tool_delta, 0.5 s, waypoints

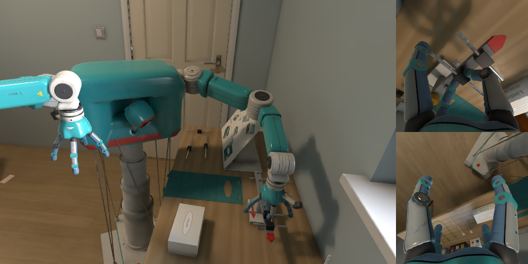R -327 448 634, 0 100 1, 98 0 20, 126, tips 0 -73 123, 72 0 123, 0 72 123, -72 0 123. L 277 669 646, 0 100 0, -9 0 -100, 15, tips 0 13 122, 77 0 121, 0 -15 123, -78 0 120. Base. Camera 780, 2 49 87, 100 -5 0

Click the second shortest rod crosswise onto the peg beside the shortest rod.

R500500500500500499500 L496502472499500500530t500517501i510500495m500483499r489500494 B500500500
